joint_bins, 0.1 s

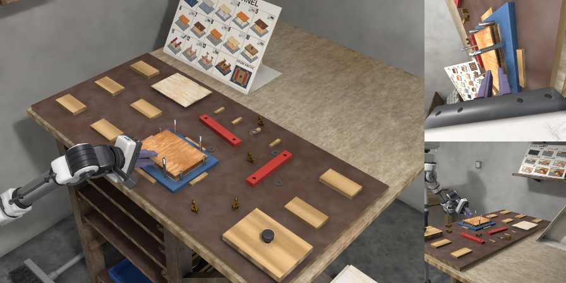R joints -63 34 99 141 -5 -77 55, 681 -192 940, 79 -35 -50, -46 19 -87, 13. Torso joints 684. Base. Camera -219 -718 1837, 72 28 -63, 36 -93 0

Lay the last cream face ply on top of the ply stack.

128 128 127 130 127 126 128 31 128 128 128 128
